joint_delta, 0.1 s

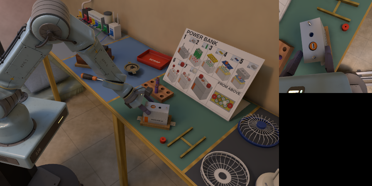R joints -5 38 24 122 -138 41 -51, 586 176 81, 70 1 -71, 1 -100 0, 64. Torso joints 500. Base. Camera 706 -486 725, -18 76 -63, 97 23 0

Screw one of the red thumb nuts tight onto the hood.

R500500500500500500500505 B500500500
